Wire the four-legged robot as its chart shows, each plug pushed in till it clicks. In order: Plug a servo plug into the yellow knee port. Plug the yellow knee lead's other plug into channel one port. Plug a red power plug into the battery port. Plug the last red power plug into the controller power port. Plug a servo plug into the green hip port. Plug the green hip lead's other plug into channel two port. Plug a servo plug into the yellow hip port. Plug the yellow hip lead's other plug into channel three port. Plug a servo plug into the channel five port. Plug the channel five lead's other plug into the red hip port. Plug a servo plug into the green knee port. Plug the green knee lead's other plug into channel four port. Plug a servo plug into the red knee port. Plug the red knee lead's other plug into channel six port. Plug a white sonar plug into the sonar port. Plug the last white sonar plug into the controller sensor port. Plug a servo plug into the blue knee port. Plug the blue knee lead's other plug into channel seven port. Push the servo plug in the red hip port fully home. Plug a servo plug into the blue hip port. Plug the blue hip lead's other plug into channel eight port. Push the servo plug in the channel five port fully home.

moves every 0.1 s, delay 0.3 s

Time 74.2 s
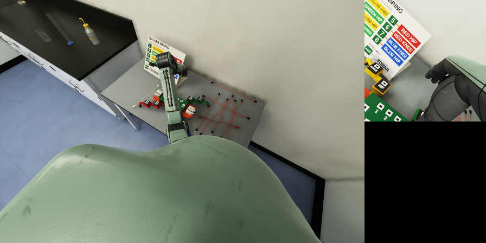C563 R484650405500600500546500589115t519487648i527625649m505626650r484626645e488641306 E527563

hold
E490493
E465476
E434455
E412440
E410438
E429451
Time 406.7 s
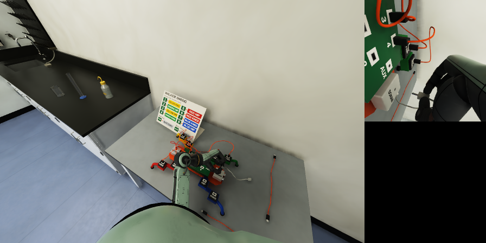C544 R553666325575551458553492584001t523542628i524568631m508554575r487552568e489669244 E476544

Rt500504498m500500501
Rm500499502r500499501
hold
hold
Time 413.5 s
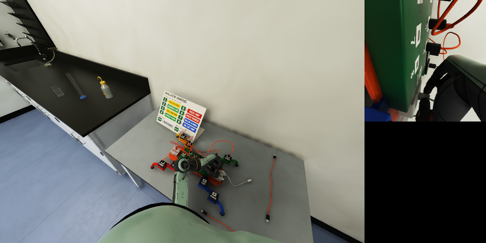C544 R552678326577548459551493586003t522540629i524570631m508554575r486552568e489669239 E476544

Rt500493500m500498508r501497507
Rt500497500m500499510r501497508
Rt500501500m500499508r500499507
Rm500500506r500500505
R498499500
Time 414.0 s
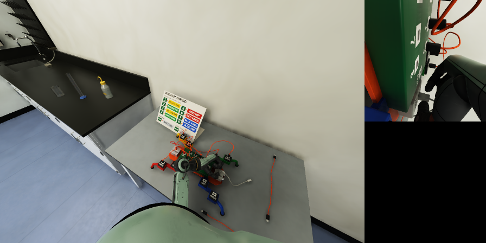C544 R552678326577548459551493586013t522533629i523578630m508552581r486549573e489669239 E476544

R491493504m500500502r500500502
R483485509501501500500
R482473510506504503500
R488464508512509505500
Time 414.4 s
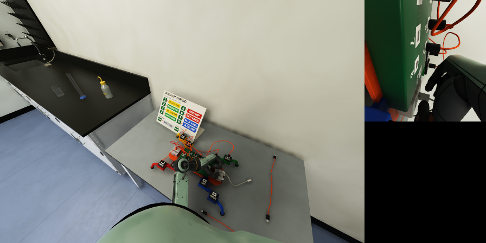C544 R551678326577548459551493586012t522534629i523578630m508552588r487549579e489669239 E476544

R502464503517514507500
R515469498521517509500
R523478495522519508500
R527486494521519507500
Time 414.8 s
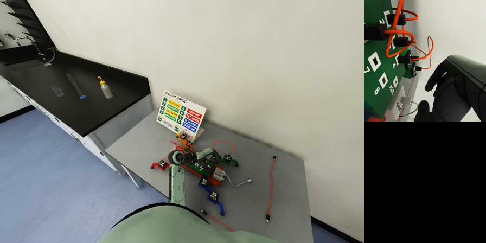C544 R545666330571557459559485580011t522535629i523578630m508552589r486549579e489669247 E476544

R528490494521519506500
R528493493521520505500
R527496493521520504500
R526497494521520504500
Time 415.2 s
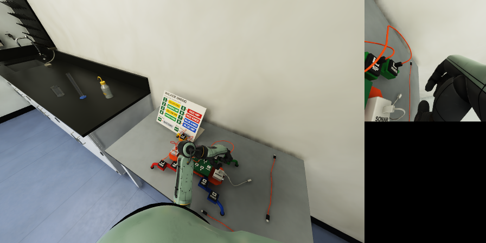C544 R555658328551578464580471552011t522535629i523578630m508552589r486549579e491668258 E476544

R525500494521521503500
R525504494520521502500
R522510494519521502500
R520514495520522501500
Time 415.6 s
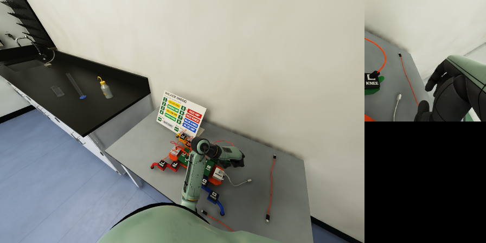C544 R566657325536591479593466513011t522535629i523578630m508552589r486549579e496666264 E476544

R518518496519522500500
R516521496519522500500
R514523496519523499500
R513525496518524499500
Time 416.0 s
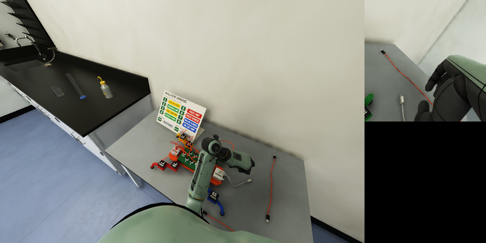C544 R576662324529596497591471472011t522535629i523578630m508552589r486549579e500666265 E476544

R513527497517524499500
R513529497517524498500
R514532497517524497500
R515534497515523497500
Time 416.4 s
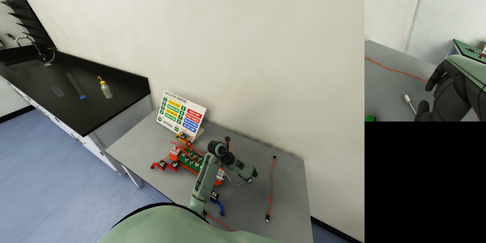C544 R582673323532594514574484435011t522535629i523578630m508552589r486549579e502666264 E476544

R514532497511516498500
R513528497506508499500
R508516498502503500500
R502504499
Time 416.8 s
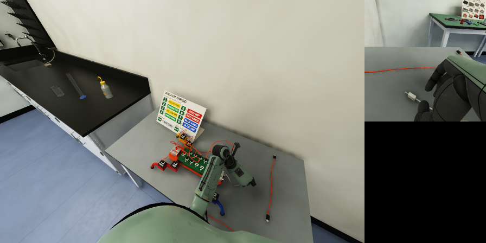C544 R589687322543588522547500412011t522535629i523578630m508552589r486549580e504665265 E476544

R499499500500500500500
R499500500
hold
R501500500
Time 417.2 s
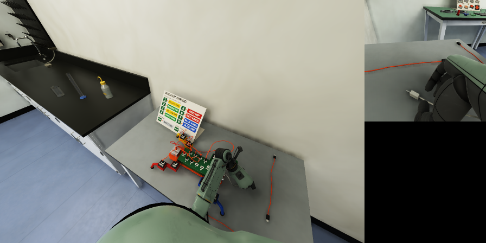C544 R592693321544587523543503410011t522535629i523578630m508552589r486549580e505665264 E476544

R507503499
R513507499
R516510499
R516512499
R510513499
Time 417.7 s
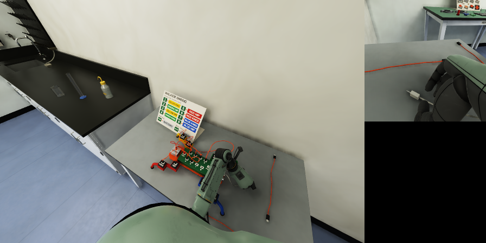C544 R593694321544587523543502410011t522535629i523578630m508552589r486549580e505665264 E476544

R504513499
R501511500
R500508500
R500504500
